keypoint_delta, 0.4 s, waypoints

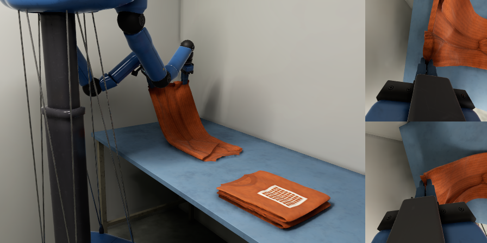R 13 339 2151, -6 93 37, 54 34 -77, 7. L -167 340 2025, 13 87 48, 54 34 -77, 7. Base. Camera 1435, 0 26 97, 100 -1 0

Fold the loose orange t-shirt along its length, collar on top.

R499500501504502495499498502 L500499501497500501502504494 B494489500
